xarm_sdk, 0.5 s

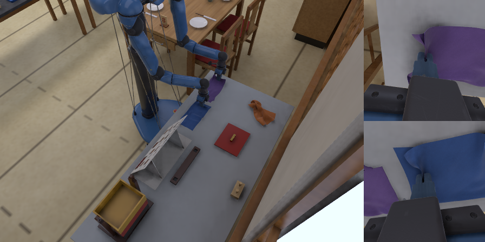R 462 -36 22, 0 0 -100, 1 -100 0, 2. L 438 258 34, 0 0 -100, 1 -100 0, 3. Base. Camera 1022 -1120 1531, -33 48 -82, 83 56 0
right.set_servo_cartesian([462.2, -35.6, 22.5, -179.9, 0.1, 0.8])
right.set_gripper_position(17)
left.set_servo_cartesian([438.1, 258.0, 33.8, 180.0, -0.1, 0.6])
left.set_gripper_position(25)
base.move(0.0, 0.0, 0.0)

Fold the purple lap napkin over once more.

right.set_servo_cartesian([462.3, -29.3, 21.2, -180.2, 0.2, 0.8])
right.set_gripper_position(234)
left.set_servo_cartesian([438.1, 258.1, 33.7, 180.0, -0.1, 0.6])
left.set_gripper_position(52)
base.move(0.0, -0.1, 0.0)
